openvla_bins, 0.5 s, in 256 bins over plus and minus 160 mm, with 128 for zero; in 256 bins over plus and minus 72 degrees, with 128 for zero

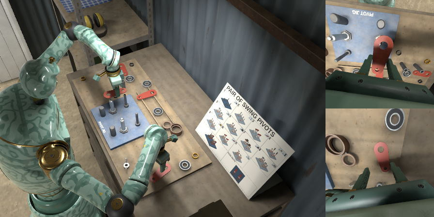R -25 240 1317, 1 65 76, 69 54 -48, 59. L -228 -86 1506, 0 66 76, -37 -70 61, 41. Base. Camera 1233, -1 -66 -75

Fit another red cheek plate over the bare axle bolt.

132 141 136 128 127 127 138 131 137 135 128 122 123 71 128 128 128
